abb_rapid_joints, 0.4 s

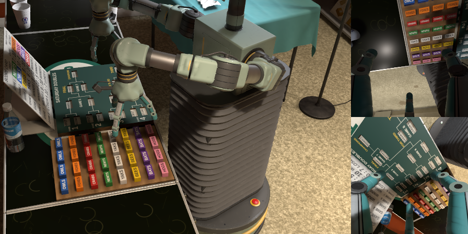R joints 104 62 -75 113 -131 146 88, 404 -330 971, 0 0 -100, 0 100 0, 105, tips 0 -63 147, 51 30 147, -51 30 147. L joints 119 19 -105 67 -103 119 -84, 569 125 1017, 0 0 -100, 0 -100 0, 142, tips 0 82 147, 71 -41 147, -71 -41 147. Torso joints 218. Base. Camera 1145 1084 1928, -48 -61 -63, -80 59 5
T_ROB_R: MoveAbsJ [103.5,61.6,-75.0,113.1,-130.8,145.6,87.5], vmax, fine, tool0;
T_ROB_R: g_MoveTo 104.8;
T_ROB_R: Set_thumb [0.0,-63.4,146.8];
T_ROB_R: Set_index [50.9,29.5,146.9];
T_ROB_R: Set_middle [-50.9,29.5,146.9];
T_ROB_L: MoveAbsJ [119.1,18.6,-104.7,66.8,-103.5,119.2,-84.2], vmax, fine, tool0;
T_ROB_L: g_MoveTo 142.1;
T_ROB_L: Set_thumb [0.0,82.0,146.6];
T_ROB_L: Set_index [71.1,-41.0,146.5];
T_ROB_L: Set_middle [-71.1,-41.1,146.5];
Set_torso [218.4];
Set_base [0.0,0.0,0.0];

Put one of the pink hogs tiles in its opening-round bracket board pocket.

T_ROB_R: MoveAbsJ [103.6,61.5,-75.0,113.1,-130.8,145.7,87.5], vmax, fine, tool0;
T_ROB_R: g_MoveTo 72.8;
T_ROB_R: Set_thumb [0.0,-50.7,146.7];
T_ROB_R: Set_index [34.5,19.8,146.8];
T_ROB_R: Set_middle [-34.5,19.8,146.8];
